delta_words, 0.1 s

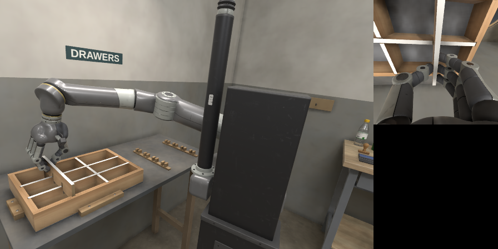R -499 394 690, -20 98 6, -61 -8 -79, 3, tips 0 -16 176, 30 10 178, 0 10 178, -30 11 177. Base. Camera 499, 3 27 96, 99 -10 0

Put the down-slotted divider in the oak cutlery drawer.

R down 15 away 1 tipaway 0 close 3t500519491i500489495m500484492r500490496 B500500500
